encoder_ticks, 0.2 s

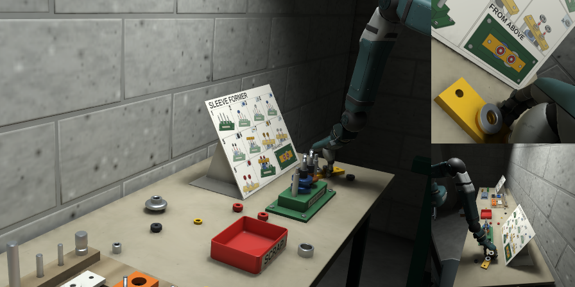R joints 47 67 102 -27 -12, 438 -393 18, -8 -11 -99, 80 -60 0, 40, tips 15 20 124, 24 75 125, 6 75 125. Torso joints 843. Base. Camera 268 1162 555, 32 -90 -29, -93 -35 6
2582,2806,3213,1743,1907,40,15,20,124,24,75,125,6,75,125,843,0,0,2048

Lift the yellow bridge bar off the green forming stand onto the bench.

2581,2772,3238,1751,1907,58,15,8,124,24,86,125,6,86,125,843,0,0,2048
